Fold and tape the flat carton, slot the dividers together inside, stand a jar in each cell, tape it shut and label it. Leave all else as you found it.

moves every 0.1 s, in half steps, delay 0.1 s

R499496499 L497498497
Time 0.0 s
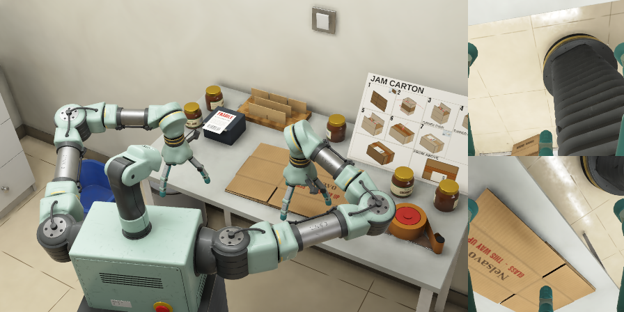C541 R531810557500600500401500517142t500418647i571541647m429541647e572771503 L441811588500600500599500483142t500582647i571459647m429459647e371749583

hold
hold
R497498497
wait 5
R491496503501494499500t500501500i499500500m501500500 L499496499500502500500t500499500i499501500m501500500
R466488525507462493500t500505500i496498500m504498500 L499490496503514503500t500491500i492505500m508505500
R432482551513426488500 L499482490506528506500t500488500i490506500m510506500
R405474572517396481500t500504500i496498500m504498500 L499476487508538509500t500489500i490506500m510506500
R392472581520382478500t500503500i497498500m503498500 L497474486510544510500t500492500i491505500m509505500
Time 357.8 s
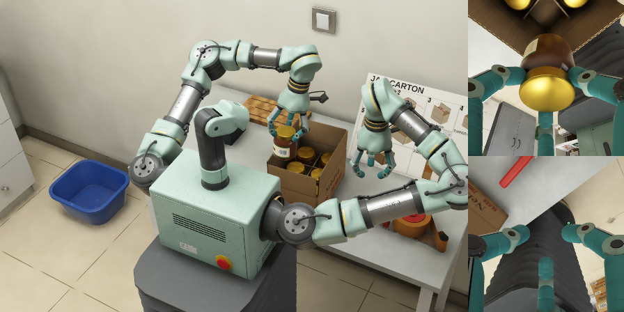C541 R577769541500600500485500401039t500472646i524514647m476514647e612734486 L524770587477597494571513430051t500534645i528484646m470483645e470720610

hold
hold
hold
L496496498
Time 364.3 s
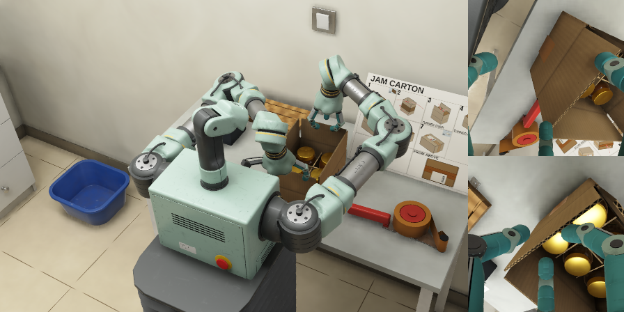C541 R557796625496597522477521405039t500472646i524513646m476514647e590749550 L520797562513596525447486583110t500563647i554469646m446469646e485747611

R464516448486500505500 L524524551496500501500
R463506441480500508500i499500500 L527512557494500503500
R464512440474500511500t500505499i494496498m506497498 L527516557491500503500
R466522444470500509500t500511496i488493495m512494495 L530526557491500503500
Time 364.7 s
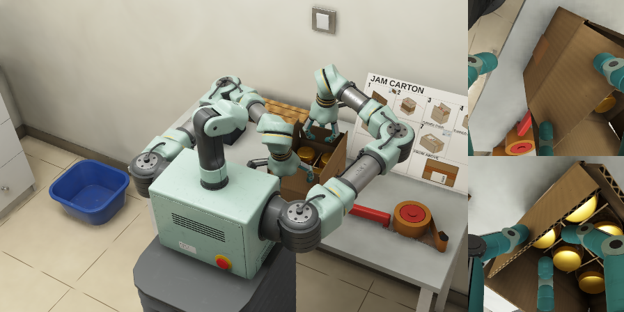C541 R552800617494599515477514404039t500470647i523514647m477513647e592753549 L524803569511597522446487583109t500562647i554469646m446468646e482753614

R467536451463498508500t500518493i482489491m518490491 L527536554487502504500t500502500
R470546457457498505500t500503500i504502502m496502502 L524544549483502508500
R475554468453498500500 L519552537476502512500
R481560477451496498500t500496502i514507506 L514556529470502515500t500503500m498501501
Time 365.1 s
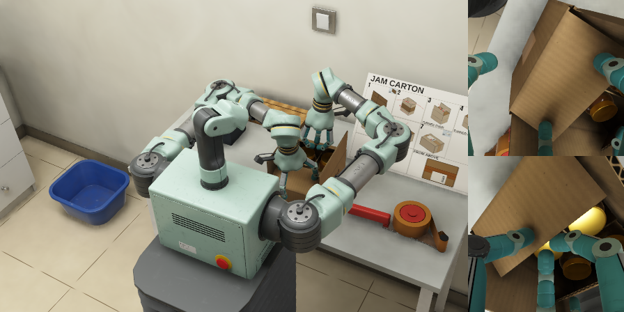C541 R548805610490599497477495403020t500477645i513508643m487508643e590753551 L528808577508598515447491584109t500562647i554469646m447468646e477758618

R486548488463496496500i506503502 L507544519476500512500
L503528511t500500499
Rm499501500 Lt500499500m497501500
Lm498502500
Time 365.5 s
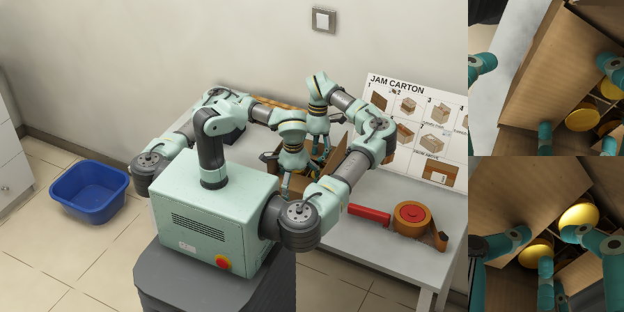C541 R546812608492597478478477405035t500474646i523513647m478513647e583754557 L529815580503600503447498585111t500564646i554469646m445467647e473766620

R499500496497500500500t500499501
Lm499502500
hold
Lm500501500
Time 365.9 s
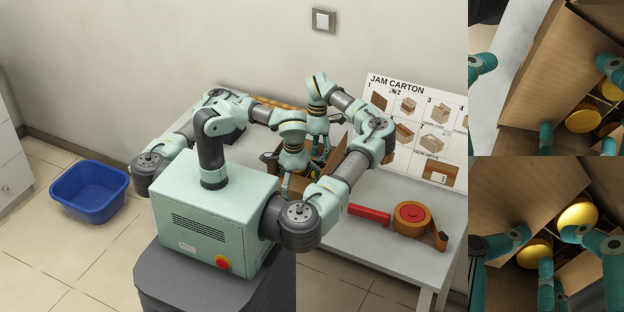C541 R546812607492597478478476405036t500474647i523513647m477513647e583754557 L529815579502600503447499585111t500563647i554469646m444468647e473766620

R500492500t500495500i503502500m497502500 L497494497t500505500i504498500m496499500
R501454501t500485500i510506500m490506500e491480505 L496464493t500515499i511493500m488494499
R504410504t500474499i517510500m483510500 L493428490t500514500i513493500m484491499
R507374507t500463498i522513500m478513500 L493400487t500510500m485491499
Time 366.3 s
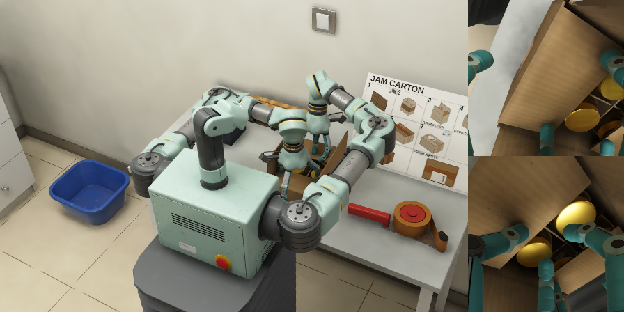C541 R546810607492597477478476405048t500467647i528516647m472516647e582754558 L529813579502600503447498585126t500572647i561465647m438466647e473766620

R510364502501502501500t500464496i520511500m480511500 L492390491t500505500m491493498
R526380484504516510500t500485498i513508499 L491398505499494501500t500501500m498498500
R543410461508532517500t500502501 L492412524499486501500m505502501
R571452432512554530500t500510502 L493434551499472501500t500499500m506503501
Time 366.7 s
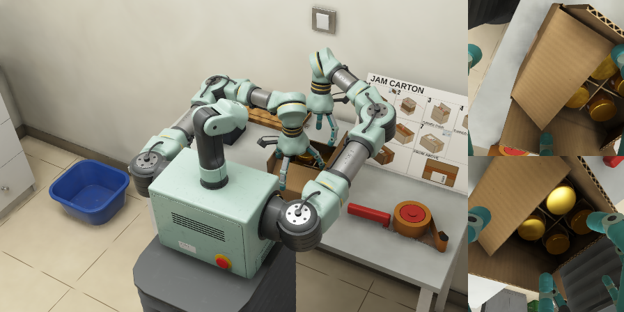C541 R549790608489597479475477406104t500432644i549528647m451528647e581742556 L528797579502600503446498584142t500578647i568461646m426458645e474754619

R591484410518570539500 L494456575499458501500e459478518
R604508395520580544500 L494472595497448500500m502501500e450496523
R608516388520584547500 L494484609497444500500
R608520385520586547500 L493488614497442500500
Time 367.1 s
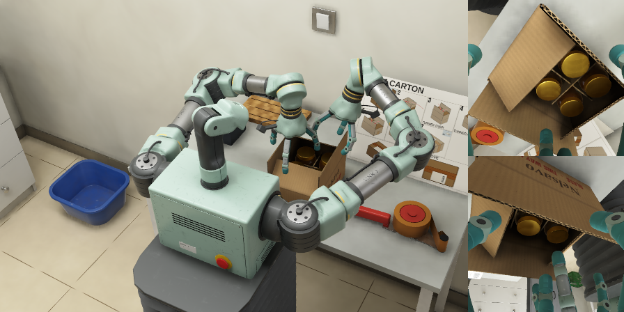C541 R562788595465594496448477418101t500441646i550529646m447526647e601749537 L528790590501600502430499571140t500578647i568461646m433459646e469749621

R600522385517582544500m504505500 L492496616497442500500
R570528417513560531500 L494522583497458500500
R533536454507536519500 L493554548
R503542489t500501501 L497578520
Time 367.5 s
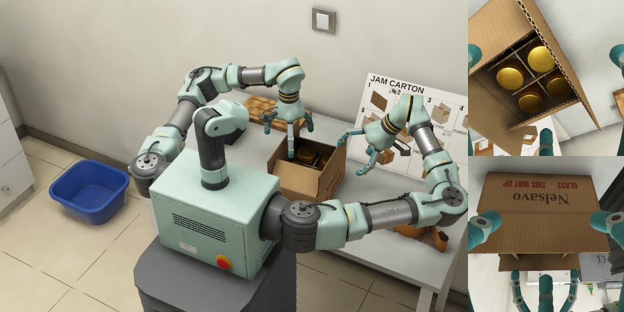C541 R576792580449583523425470441100t500441646i550529646m450529647e615767504 L527791606500600500413500549140t500578647i568461646m432461646e462749624

R490546504 L496588507
R486548508 L497582503
R486548505 L497574497
R484548504 L497570497
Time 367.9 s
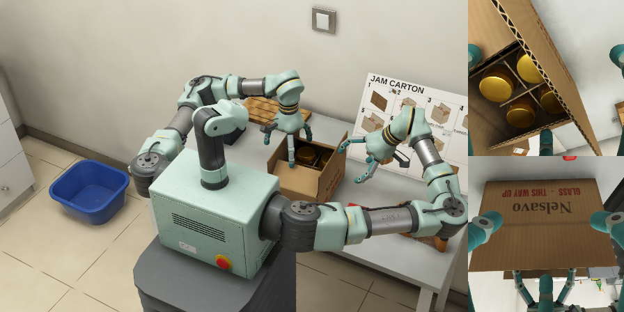C541 R575799581448582525423468444099t500442647i550529646m450529647e615772499 L527804608500600500412500547140t500578647i568461646m432461646e460759625

R481544507 L497566497t500496500i495502501m505502501
R467534515 L497550497t500488500i489506501m512506501
R451520524 L499530499i489506500
R440514530 L500514497t500495500i498501501m502502501
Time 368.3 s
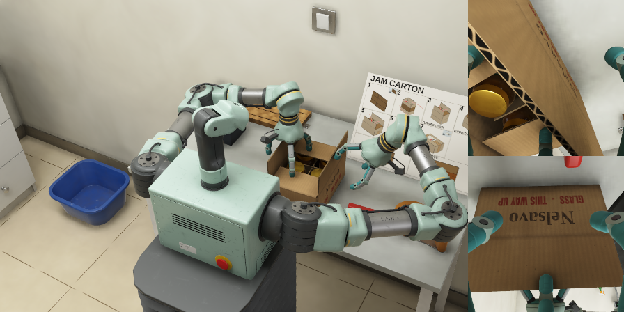C541 R572806582448582525423468444099t500442647i550529646m450529647e614776500 L527813607501600500412501547130t500570647i564463646m436463646e460766625

R434514533 Lt500495502i487508503m513508503
R434524533m498501500 L500504497t500481501i469518501m531518501
R436536531m495502500 L502504496t500466499i452527494m549528494
R443548527 Lt500465495i453526488m547527488
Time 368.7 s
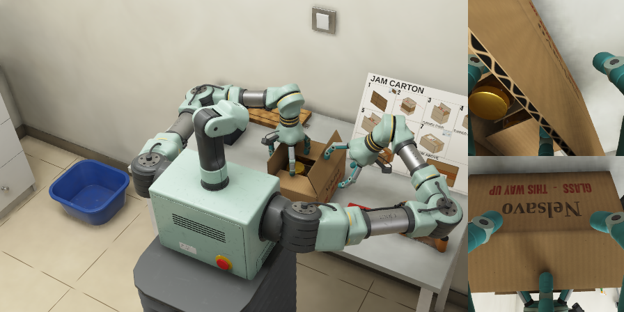C541 R564808586448581525423468444096t500442647i550529646m454527646e613778506 L528814607501600500412501547093t500556649i546474649m453473649e460767625

R451554524m493504500 L500500497t500514498i518489498m482489498
R460556519m492504501 L500496497t500528500i537479503m463479503
R469556513m491504501 L500488497t500514501i525486504m475486504
R479542507m494503501 L494458494t500504499i520491499m481491499
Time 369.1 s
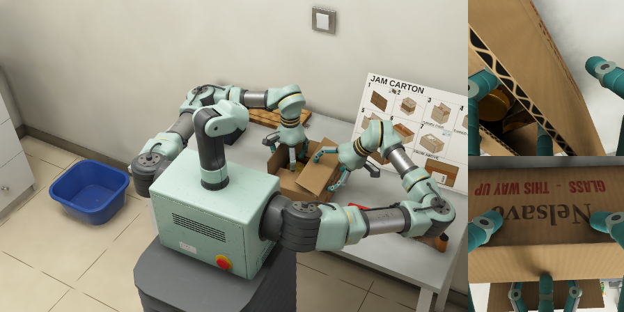C541 R557816590447581525424468444100t500442647i550529646m449529646e611784511 L528814607500600500412500547076t500559647i533478647m467478647e461767625

L490424487500504500500t500501499i525490498m475490498
L483410456499518501500i529488498m472489498
R492506500t500502500i497499501 L478422422496536501500t500498500i510497499m491497499
Rt500507500i490495501m510494501 L479444398494552503500t500498500i497502500m503501500
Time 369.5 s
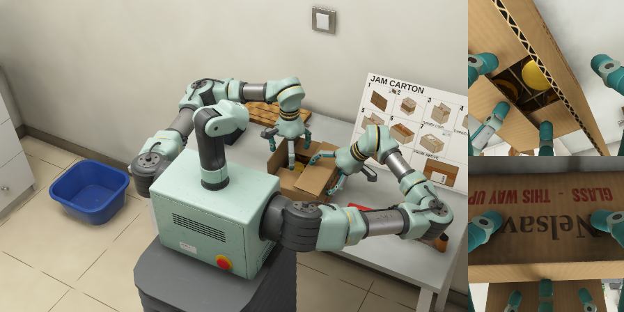C541 R556820591447581526423468444105t500442647i551529646m444532646e610786511 L527805604500600500414500551110t500560646i556468646m444468646e461761625

Rt500514499i482490499m518489500 L488462392494560503500t500494500i493503501m507503501
Rt500521498i473485497m528484499 L508480407496562501500i493503501m507503501e553492477
Rt500524497i470485495m531482497 L524498427497558500500t500498500i494503501m506503501e554500476
Rt500518498i478492497m521488498 L535518447497546500500t500505500i495503500m505503500
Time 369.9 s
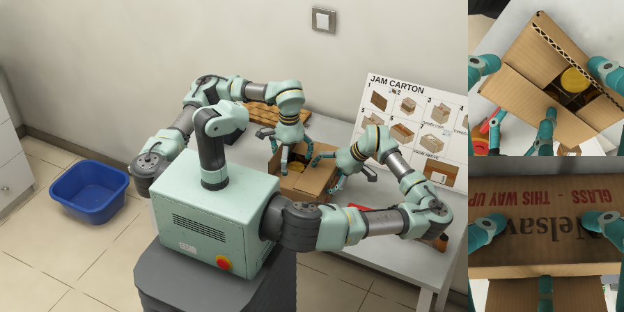C541 R557820591448582525423468445086t500449646i543520646m453527647e610786511 L526799588498600498434501575099t500556646i550471646m450471646e466756623

Rt500509499i490501499m511493499 L536536463499530499500t500493500i489506500m511506500
Rt500502500i499507501m504498500 L532554475t500476499i474515496m526515496
Rt500501500i500508501m502499500 L524568485t500460495i461522488m539523488
Rt500500501i501509501m501499500 L511570492t500493501i507496501m493496501
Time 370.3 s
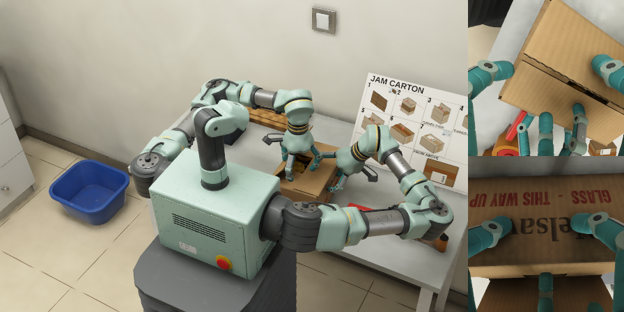C541 R557820590448582525423468445078t500452646i539514645m455526647e610786511 L532804583498600499447500585072t500555646i533481645m467481645e473757620

Rt500498500i502509501m500500501 L502560496t500502501m480489503
Ri502508501m499500501 L497542497t500512502i526485505
Rt500498500i502507500m498501500 Lt500511501
Rt500498500i501507500m498502500 Lt500509500
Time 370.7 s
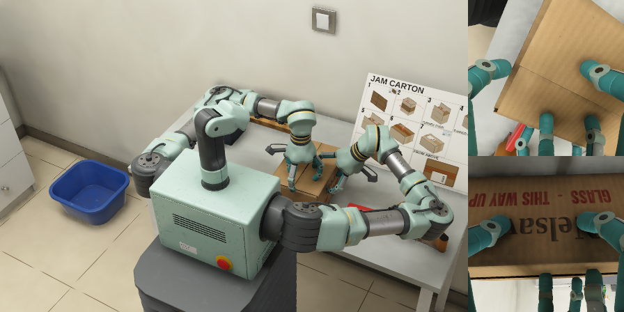C541 R557820590448582525423468445084t500450646i543519646m453526647e610786511 L533811581498600498448500585081t500548647i543475647m459477646e475764619

Ri501506501m498502500 Lt500509500m494496501
Rt500498501m498502500 Lm493495501
Rt500502501i496503501m502499500 Lm493494501
R496496501t500506500i492500500m506497500 Lt500506501m492494501
R517466489t500508500i489498499m509495500 Lm491493501
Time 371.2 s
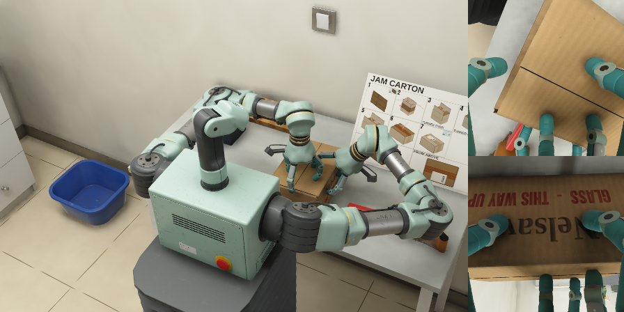C541 R556820590449582525423469445090t500449646i546523647m452528647e610786511 L533811581499600498448501585086t500553646i546474647m458477646e474764619

R543430475500496500500 Lm490493501
R557390462500492494500t500507500i490498499m507496500 Lm489493501
R559370455499486484500t500508499i491496499m508495499 Lm490494501
R549360444496474467500t500509499i491495499m509495499 Lt500504500m491495501
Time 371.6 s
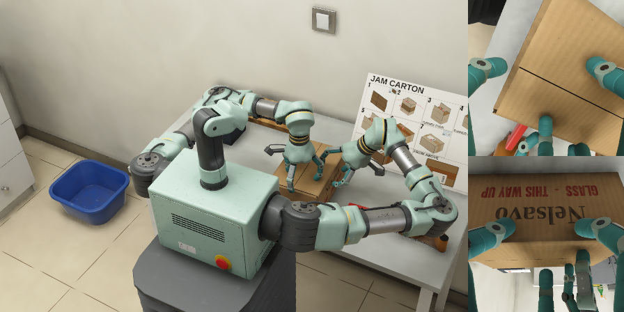C541 R562810587449583524424470443071t500457646i536521646m460523647e612781509 L533811582500600499448501585090t500554647i546474647m455473646e474764619

R544368439494460450500t500503500i498499500m505497499 Lt500499500i495503500m503502501
R548414423490448435500t500496501i506503502m499501501 Lt500490499i486508499m515508499
R557470415486440428500i507504502 Lt500481498i477513496m525515496
R547506433487454443500i505503501m497502501 Lt500480497i480512495m526516495
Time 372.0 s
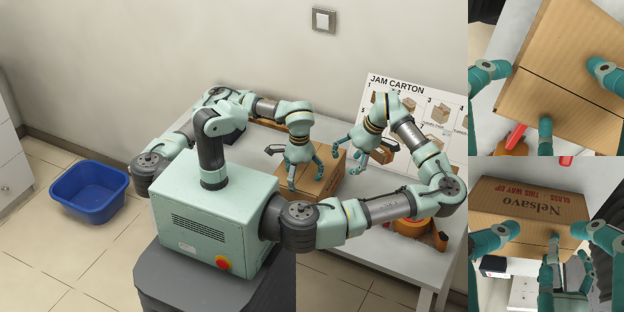C541 R570793577469594513431487428064t500460646i534520646m465520646e614762508 L533811582500600499447501585083t500553647i538478646m456473646e474764619

R529512458 Lt500488499i494504499m512508499
Lt500498500i507496502m497498502
Lt500504501i513493503m489493503
Lt500505501i513492503m487492503
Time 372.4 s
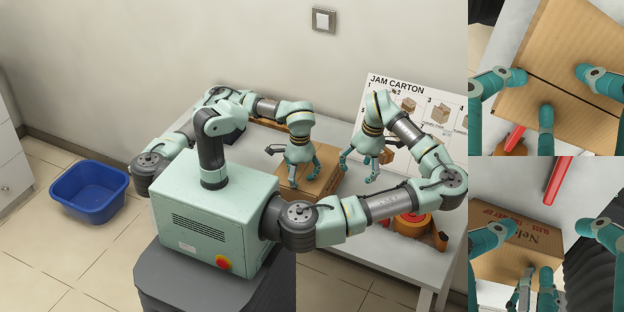C541 R576795570486599505442496419069t500457647i537521647m463522647e614754506 L533812582499600499448500585054t500542645i528484644m473485644e475764619

Lt500506501i511494501m487492502
L497498500500500500500i506496501
hold
hold
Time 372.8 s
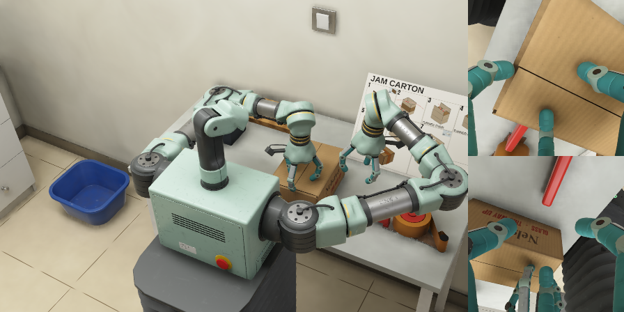C541 R576795570486599505442496419069t500457647i537521647m463522647e614754506 L533811582499600499448500585071t500545645i540477646m465481645e475764619

Lt500504501
hold
Lt500504501i502499500m495497502
R500504497500498497500 Lt500505501i503499500m494496502
R509522489497494491500 Li503498500m494496501
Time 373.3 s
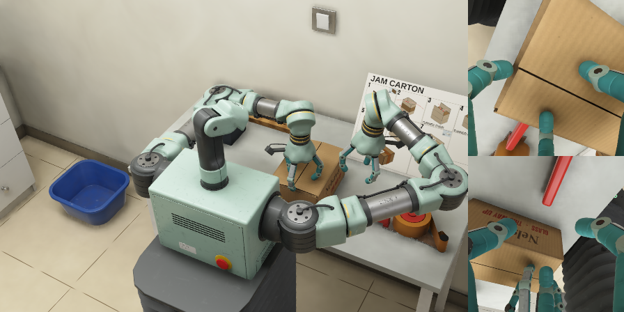C541 R576795570486599505442496419069t500457647i537521647m463522647e614754506 L533811581499600499448500586075t500546646i540477647m463479645e475763619

R519540479495488486500
R526554472493484481500 Lt500504500i502499500m495497501
R529568469493480479500 Lm495497501
R529592467492480477500
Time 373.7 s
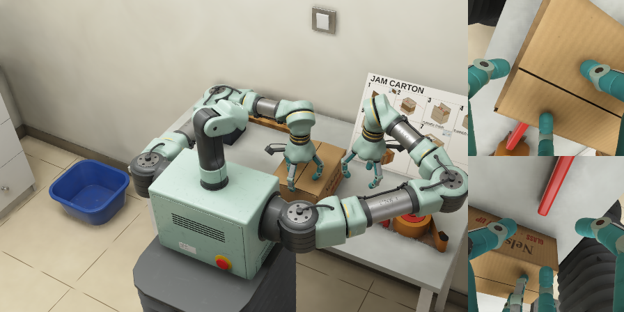C541 R579800567492600502446497416069t500457647i537521647m463522647e614755505 L533811581499600499448500586080t500548646i543475647m460477646e475763619

R528604468492482477500
R519582476
R509546486497492491500
hold
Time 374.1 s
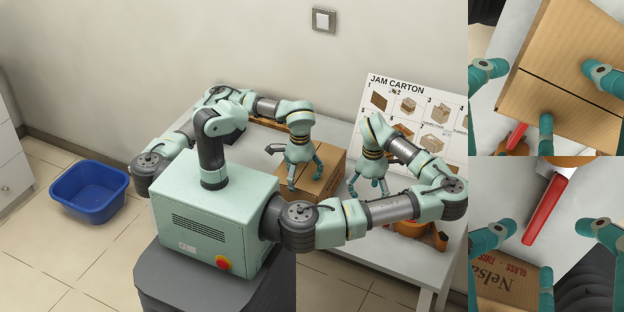C541 R584814562503600498454500411069t500457647i537521647m463522647e615759502 L533811581499600499448500586082t500549646i544475647m459476646e475763619

hold
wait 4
R497498503
hold
hold
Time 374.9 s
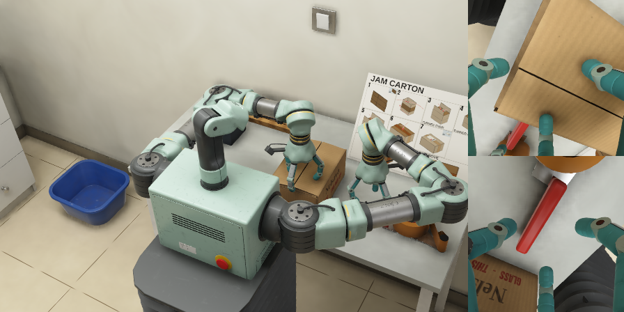C541 R584816562504600498455500410069t500457647i537521647m463522647e615760502 L533811581499600499448500586083t500549646i544475647m458476646e475763619

hold
R497540500
R497578500
R499604499499502499500
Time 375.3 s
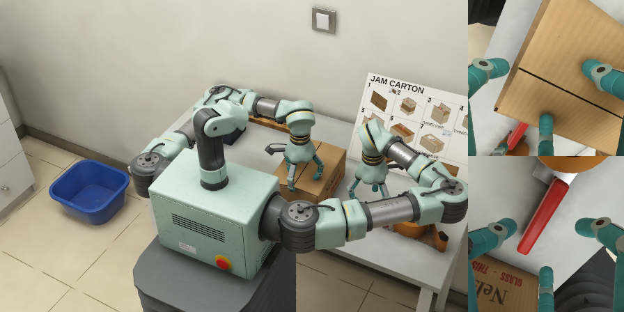C541 R584819562504600498455500411069t500457647i537521647m463522647e615761502 L533811581499600499448500586083t500549646i544475647m458475646e475763619

R499600499
R499590499
R497578500
R497554500
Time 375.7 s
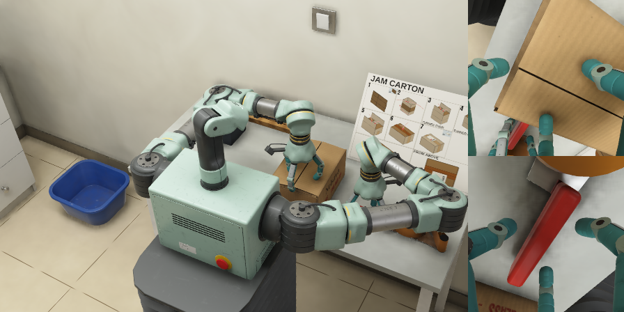C541 R584834562505600497455500411069t500457647i537521647m463522647e615769502 L533811581499600499448500586083t500550646i544475647m458475646e475763619

R497530500
hold
hold
Rm499500500
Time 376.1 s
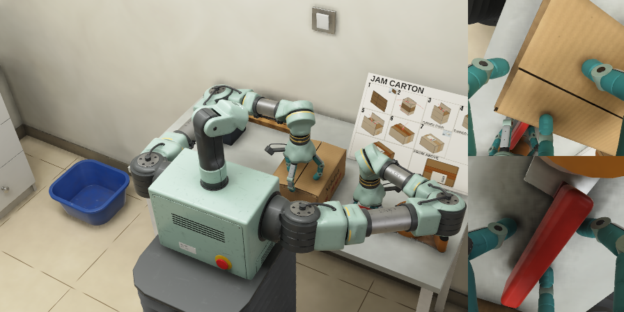C541 R584840562505600497455500411069t500457647i537521647m464521646e614773502 L533811581499600499448500586083t500550646i544475647m458475646e475763619

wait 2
Rt500510503i497499502m502498502
Rt500533503i489496506m507495506
Rt500554496i483494508m516490509
Rt500566481i478491505m520487507
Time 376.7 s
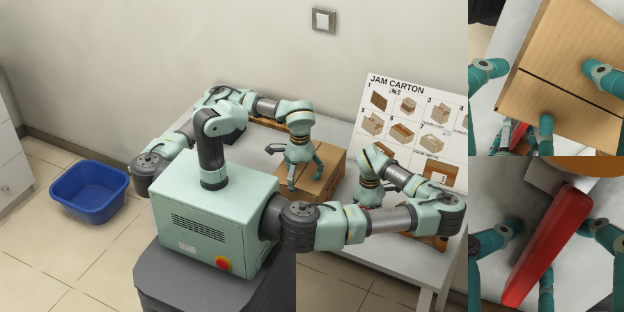C541 R584839562504600498455500411061t500467650i535521649m464522648e614773502 L533811581499600499448500586083t500550646i544475647m458475646e475763619

Rt500546482i485494503m517488504
R502516493497500497500t500544476i489492500m516486501
Rt500530485i490489500m510490500
Rt500524488i463471486m542471485
